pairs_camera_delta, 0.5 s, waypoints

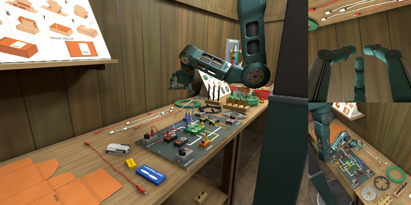R 103 -88 928, -46 37 81, -86 -42 -29, 18, tips 0 -17 153, 15 9 152, -15 9 152. Base. Camera 396, -3 -96 -27

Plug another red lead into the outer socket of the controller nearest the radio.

position x=+17 y=+0 z=+72 rotation rx=+8.1 ry=-11.4 rz=-30.7 index index_x=+0 index_y=+0 index_z=+0 middle middle_x=+0 middle_y=+0 middle_z=+0 | base forward=+0 left=+0 turn_left=+0.0
